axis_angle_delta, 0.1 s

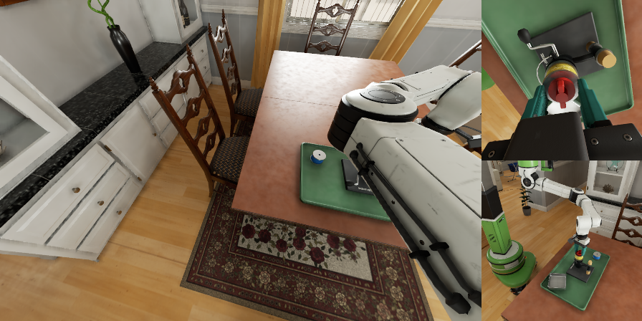R 767 -372 203, 0 0 -100, 85 -53 0, 45. Base. Camera 515 185 633, 58 -8 -81, -13 -99 0

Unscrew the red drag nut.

position: 0.0 0.0 0.0; rotation: 0.00 0.01 -1.00 28.4
